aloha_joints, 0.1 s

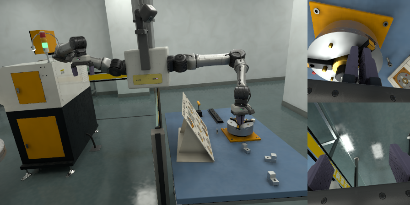R joints 145 66 -119 124 -61 98 -126, 364 -325 463, 0 0 -100, 0 -100 0, 94. L joints 58 96 -88 107 84 -61 21, 316 577 112, 0 0 -100, 14 -99 0, 7. Torso joints 404. Base. Camera 1501 273 628, -94 -16 -30, -14 99 -9
[1.019, 1.675, -1.539, 1.872, 1.464, -1.061, 0.363, 0.07, 2.528, 1.160, -2.071, 2.156, -1.061, 1.709, -2.204, 1.00, 0.404, 0.000, 0.000, 0.000]

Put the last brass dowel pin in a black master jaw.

[1.011, 1.671, -1.546, 1.867, 1.460, -1.048, 0.364, 0.00, 2.528, 1.160, -2.071, 2.156, -1.061, 1.709, -2.204, 1.00, 0.404, 0.000, 0.000, 0.000]
